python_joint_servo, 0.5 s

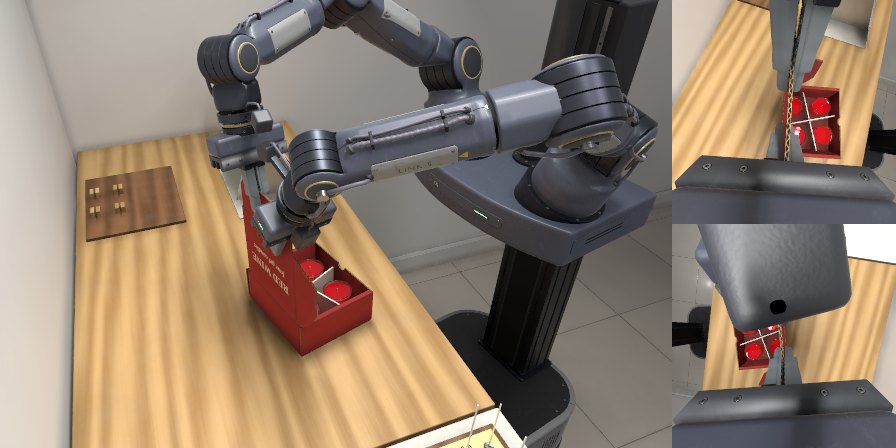R joints -9 60 21 47 -24 79 -67, 620 -9 259, -2 25 -97, 100 6 0, 2. L joints 10 58 34 64 -22 61 -67, 616 48 210, 4 -50 -87, -100 -7 0, 2. Torso joints 580. Base. Camera 895 666 726, -43 -70 -58, -85 52 0
right.servo_j([-0.165, 1.049, 0.372, 0.820, -0.411, 1.373, -1.172])
right.gripper.move(0.002)
left.servo_j([0.166, 1.011, 0.587, 1.112, -0.378, 1.064, -1.175])
left.gripper.move(0.002)
torso.move(0.580)
base.move(0.000, 0.000, 0.000)

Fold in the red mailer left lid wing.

right.servo_j([-0.164, 1.051, 0.376, 0.822, -0.409, 1.366, -1.180])
right.gripper.move(0.000)
left.servo_j([0.210, 1.014, 0.609, 1.123, -0.359, 1.062, -1.217])
left.gripper.move(0.026)
